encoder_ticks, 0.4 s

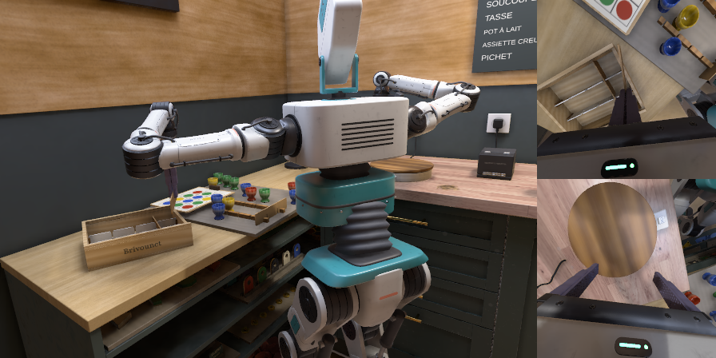R joints 154 79 -132 117 -70 104 -143, 338 -384 212, 0 0 -100, 0 100 0, 128. L joints 118 97 -101 117 -85 106 8, 313 465 145, 0 -1 -100, -23 -97 1, 2. Torso joints 326. Base. Camera -813 595 457, 90 -37 -25, -39 -92 -5
3805,2943,544,3385,1247,3231,419,128,3389,3147,896,3374,1084,3253,2139,2,326,0,0,2048

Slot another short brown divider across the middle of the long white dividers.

3804,2943,543,3386,1246,3230,420,128,3421,3187,866,3220,1009,3267,2110,0,327,0,0,2048
